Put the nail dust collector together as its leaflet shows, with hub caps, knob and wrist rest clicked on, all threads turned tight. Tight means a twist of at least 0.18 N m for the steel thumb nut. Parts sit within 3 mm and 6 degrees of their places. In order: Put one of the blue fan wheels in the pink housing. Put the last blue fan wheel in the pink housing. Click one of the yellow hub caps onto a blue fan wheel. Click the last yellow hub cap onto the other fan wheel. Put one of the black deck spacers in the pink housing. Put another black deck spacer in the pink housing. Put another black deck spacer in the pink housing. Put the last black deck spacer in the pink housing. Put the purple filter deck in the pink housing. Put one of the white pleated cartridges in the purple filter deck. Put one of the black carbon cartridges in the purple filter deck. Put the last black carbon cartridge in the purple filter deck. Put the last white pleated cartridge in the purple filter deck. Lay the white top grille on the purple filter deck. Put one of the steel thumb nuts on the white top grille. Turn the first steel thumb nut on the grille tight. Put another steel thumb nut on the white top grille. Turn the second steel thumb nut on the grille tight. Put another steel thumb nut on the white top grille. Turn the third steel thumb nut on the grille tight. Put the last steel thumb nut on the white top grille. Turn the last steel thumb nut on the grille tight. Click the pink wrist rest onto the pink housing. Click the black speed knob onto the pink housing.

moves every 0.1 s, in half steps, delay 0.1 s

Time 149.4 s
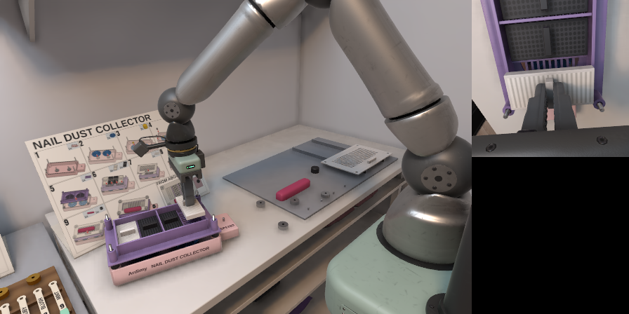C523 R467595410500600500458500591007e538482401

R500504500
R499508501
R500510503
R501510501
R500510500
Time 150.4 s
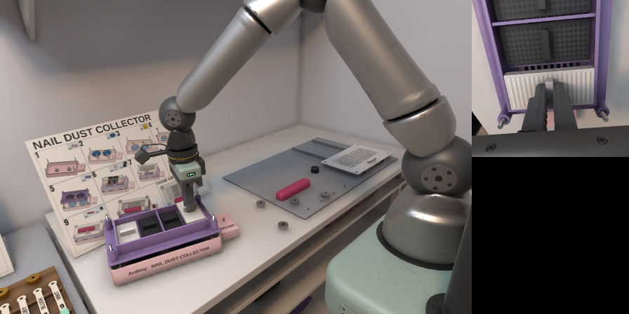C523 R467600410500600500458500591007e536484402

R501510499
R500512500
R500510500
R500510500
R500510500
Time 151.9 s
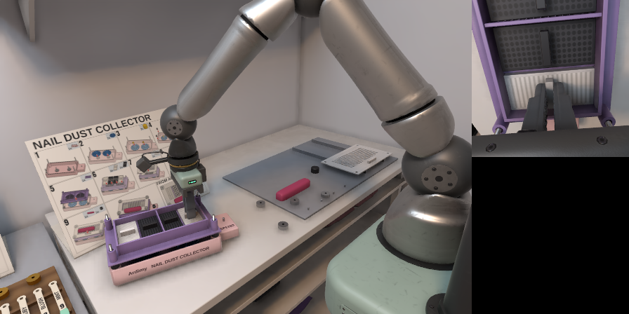C523 R467604410500600500458500591007e534485403

hold
hold
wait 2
R500476500
R507452504500500500504
R535442522500498500500
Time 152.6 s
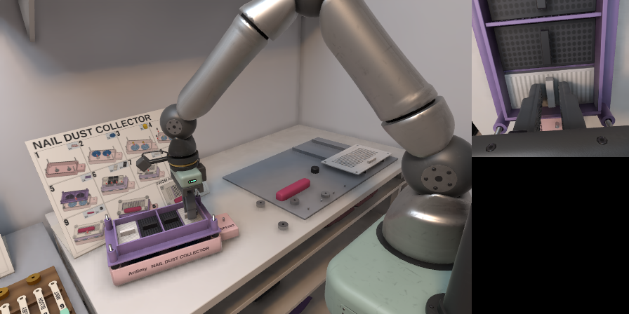C523 R467600410500600500458500591018e537483402

R566446542
R588466560500496500500
R599488566500494500500
R603500567499494499500
R605502569499494499500
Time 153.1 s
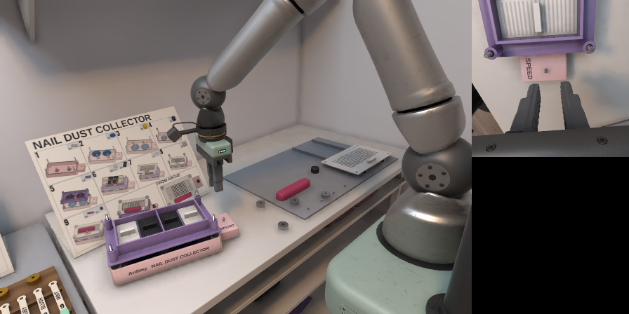C523 R488591424500600500455500589022e556474402

R603504570500494500500
R605504569500494500500
R605504569501494499500
R603502567501494499500
R605502569500494500500
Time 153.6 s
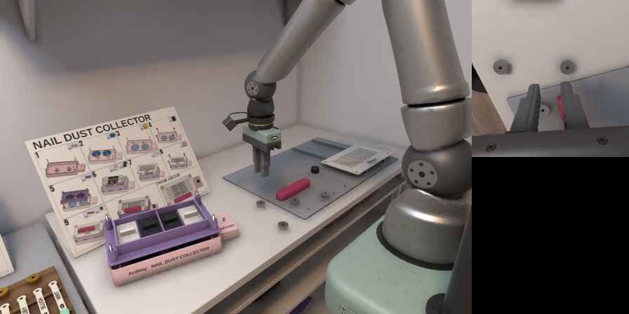C523 R521592444500600500449500586022e570470402

R605504569500494500500
R605504569501494499500
R605502569501494499500
R605502569500494500500
R603502570499494499500
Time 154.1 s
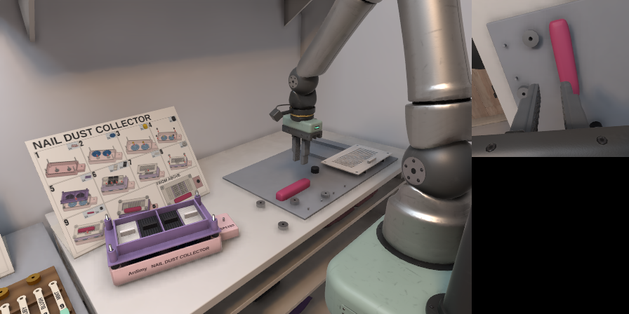C523 R547593461500600500444500583022e578470405

R603504567500494497500
R603504567501494499500
R605502569501494499500
R605502569500494500500
R605504569500496500500
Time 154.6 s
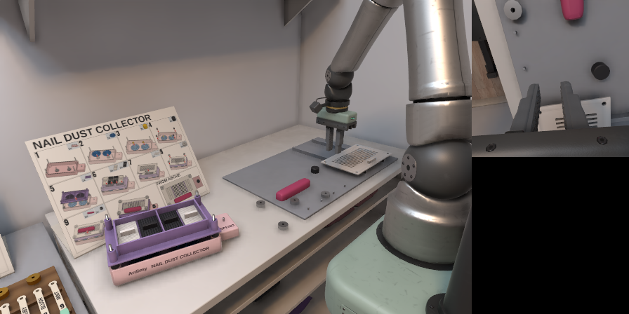C523 R576594480500600500440500580022e587474416

R605504569501496499500
R602504569501494499500
R600508567501494499500
R592524559500494500500
R573538547
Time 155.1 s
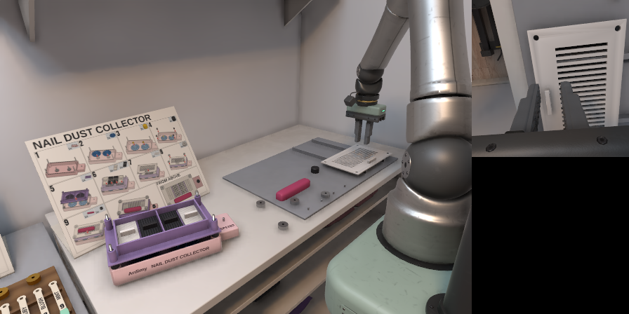C523 R605596498500600500436500576022e599482429

R543544531
R518542513
R504524504
R500508500
hold
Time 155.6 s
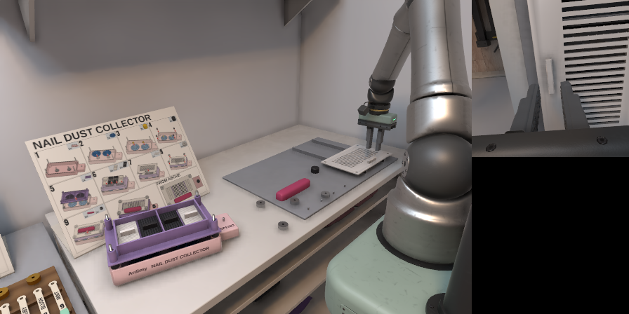C523 R614605504500600499435500576022e603488435

hold
R500516500501498501500
R500532500
R500538500
R499536499
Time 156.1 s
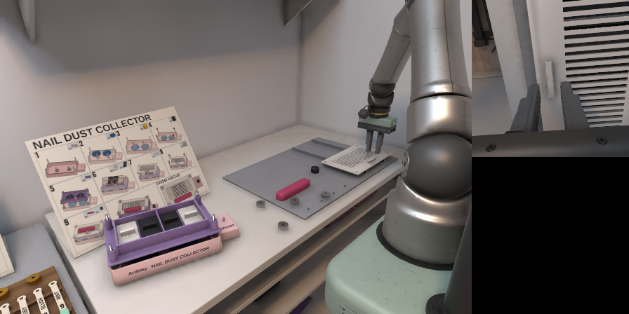C523 R614610504499600500434500575022e604490438

R500530500
R500524500
R500514500
hold
hold
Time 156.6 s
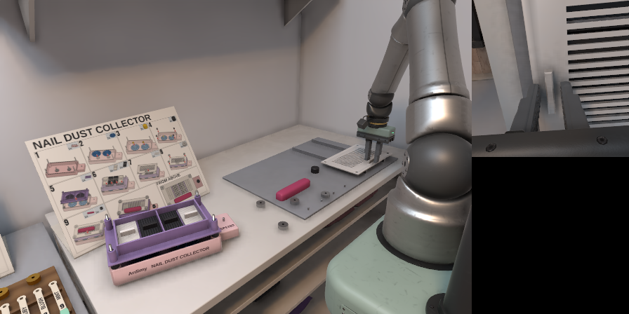C523 R614616503499600500434500575022e605493440

R500498500501500499478
hold
R500500500500500500500
hold
hold
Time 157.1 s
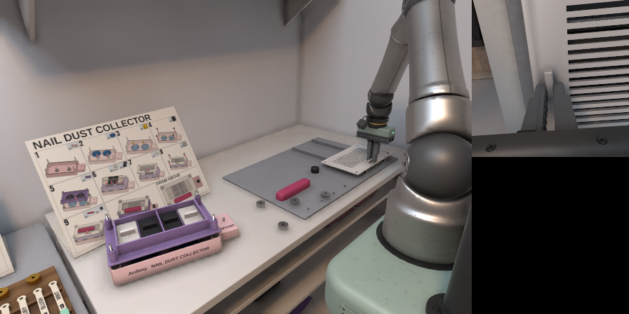C523 R614616503500600500434500575007e605493440

hold
R492478494
R481458485
R451450464500502500500
R423456443500504500500
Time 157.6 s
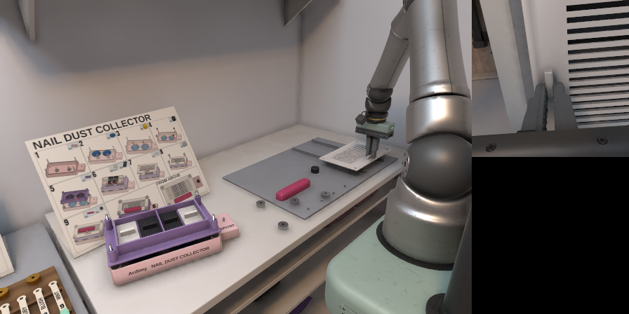C523 R608609500500600501435500576007e601487435

R407468432500506500500
R401478426499506501500
R400484427499506501500
R400484427
R400484424500504500500
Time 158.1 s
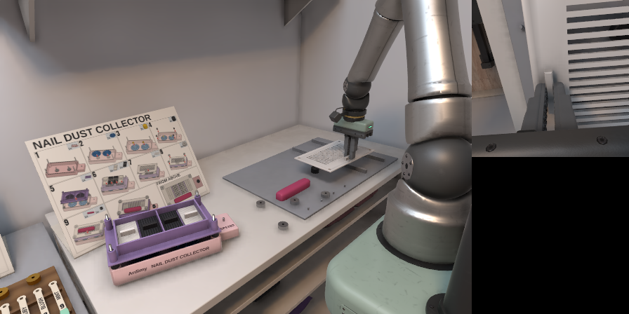C523 R581602480500600501438500579007e588476420

R400484424500506500500
R398484426499506501500
R398484426499506501500
R400484424
R398484426500504500500
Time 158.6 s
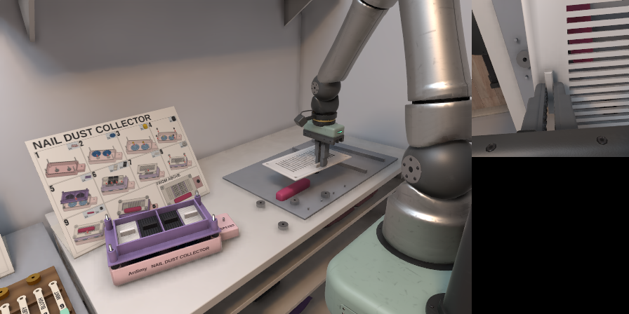C523 R553598459500600501443500582007e578470406

R398484426499506501500
R400484427499506501500
R401484426499504501500
R398482426500504500500
R398482426500506500500
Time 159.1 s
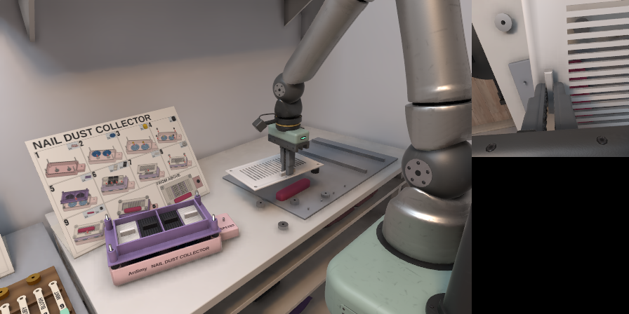C523 R524593439501600500447500585007e571469398

R398484426499506501500
R400486427500506503500
R400484424
R400484424500504500500
R400484427500506500500
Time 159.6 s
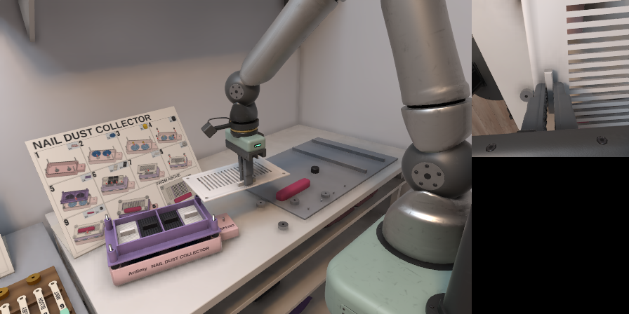C523 R496589418501600501452500587007e560471396

R398484426499506501500
R400484424499504501500
R400484427500504500500
R400488427501506501500
R409506432500506503500
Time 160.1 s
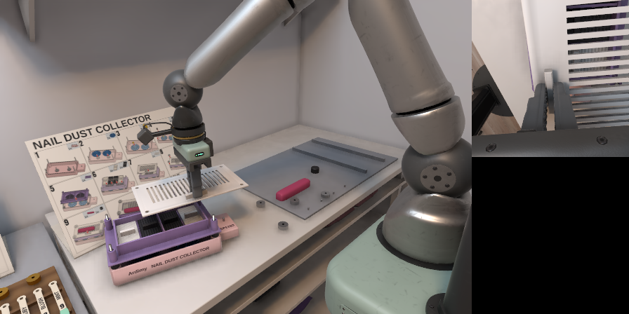C523 R467585398501600500456500590007e543478396

R426524443499504501500
R454536466
R479538487
R494524497
hold
